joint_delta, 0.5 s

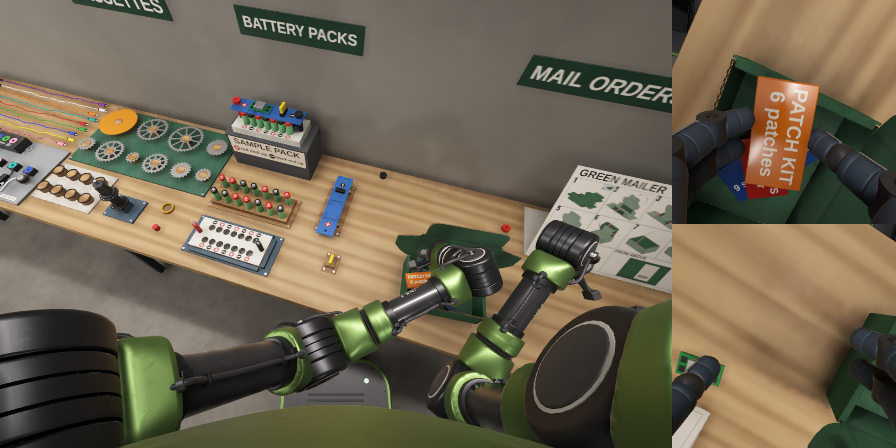R joints 39 -4 121 -29 -86 -157, 323 -511 157, -18 -6 -98, -31 95 0, 89, tips 0 -54 145, 12 53 147, -12 53 147. L joints -66 26 75 -40 -94 -115, 370 -231 115, -2 15 -99, 99 13 0, 37, tips 0 24 145, 12 -27 147, -12 -34 146. Torso joints 749. Base. Head 0 60. Camera 99 -3 878, 50 0 -87, 0 -100 0

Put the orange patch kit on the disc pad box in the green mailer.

R500500500500500500499t500499500i500501500m500500500 L488537442499511510486t500497500i500510498m500496501 B500500500
